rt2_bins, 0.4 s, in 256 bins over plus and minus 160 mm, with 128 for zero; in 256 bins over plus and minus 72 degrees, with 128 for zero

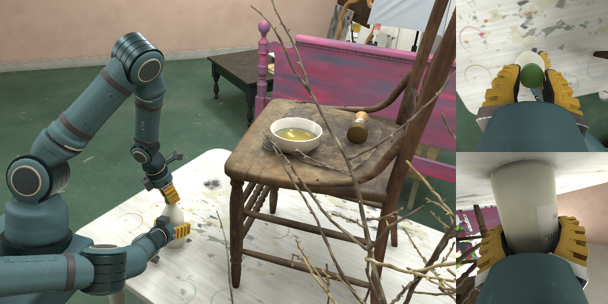R 213 520 637, -4 95 -31, -100 -4 -1, 67. L 211 513 763, 21 23 -95, 81 -58 4, 35. Camera 795 -437 1557, -32 80 -50, 93 37 -1

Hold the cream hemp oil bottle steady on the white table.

0 128 128 128 128 128 128 86 128 128 128 128 128 105 236
